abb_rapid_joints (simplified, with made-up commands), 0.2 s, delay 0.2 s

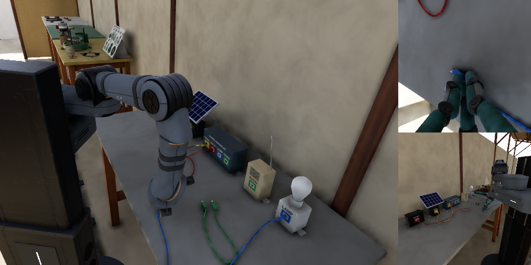R joints 91 35 72 114 27 42 14, 65 -326 18, 61 23 -76, -6 -94 -33, 8. Torso joints 864. Base. Camera -638 -494 690, 87 6 -48, 10 -99 7
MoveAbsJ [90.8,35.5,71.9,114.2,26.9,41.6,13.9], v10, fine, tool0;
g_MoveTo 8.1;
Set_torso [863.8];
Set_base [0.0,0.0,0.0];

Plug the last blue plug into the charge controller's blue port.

MoveAbsJ [88.2,39.4,65.9,120.8,31.3,39.7,14.0], v150, fine, tool0;
g_MoveTo 0.0;
